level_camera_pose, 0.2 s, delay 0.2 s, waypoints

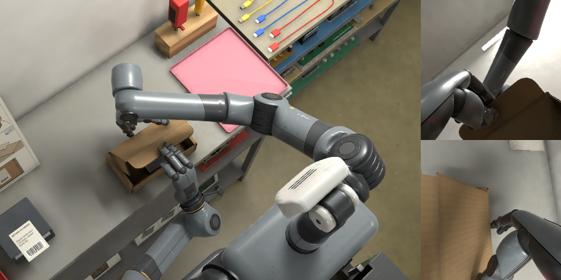R -11 1451 648, 67 74 -4, -74 67 4, 96, tips 17 -13 122, 29 107 123, 6 107 125, -13 40 66. L 39 1379 552, -65 -3 76, -3 100 1, 0, tips 16 -40 123, 24 -54 125, 6 -55 125, -14 -43 56. Camera 1544, 10 92 39, 99 -11 0
R497863412567574496426567504096t500500500i500500500m500500500r500500500 L510845388435497576497600501000t500500500i500500500m500500500r500500500

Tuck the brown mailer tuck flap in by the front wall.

Rt500501500i500499500m500499500 L510846388436482574487598513000t504474487i499517493m500512493r500501500
